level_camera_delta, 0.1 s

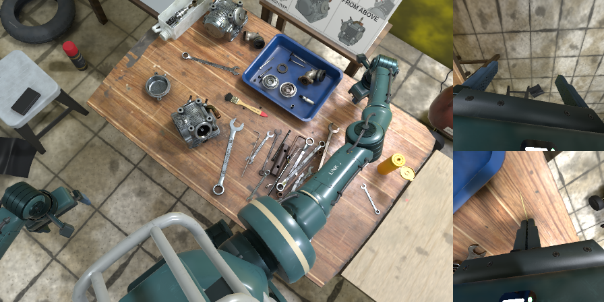R 467 1086 548, 0 100 0, 85 0 53, 1. L -407 933 131, 0 100 0, -80 0 -60, 110. Base. Camera 1098, 1 95 31, 100 -2 0

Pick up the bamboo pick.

R498467500500500500499 L513495517503489491460 B500500500
